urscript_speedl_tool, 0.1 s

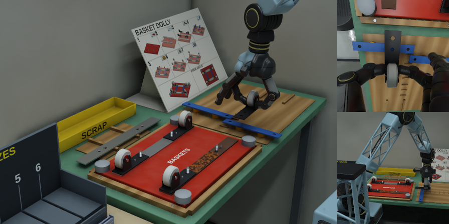R 259 613 1448, -5 100 3, -82 -6 56, 23, tips 0 -27 158, 30 95 176, 0 20 160, -30 97 176. Base. Camera 695, 0 40 91, 100 -1 0

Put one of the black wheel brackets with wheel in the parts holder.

speedl(in_tool([-0.194, 0.007, 0.109, 0.00, 0.00, 0.00]), a=5)
rq_move(241)
set_thumb([0.000, 0.000, 0.000])
set_index([0.000, 0.000, 0.000])
set_middle([0.000, 0.000, 0.000])
set_ring([0.000, 0.000, 0.000])
set_base([0.000, 0.000, 0.00])
